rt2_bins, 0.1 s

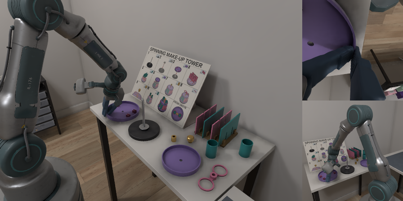R 403 227 817, -17 32 -93, -95 20 24, 1. Base. Camera 98 -618 1370, 49 72 -49, 82 -57 -2

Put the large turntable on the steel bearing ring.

0 128 128 136 127 118 128 255 128 128 128
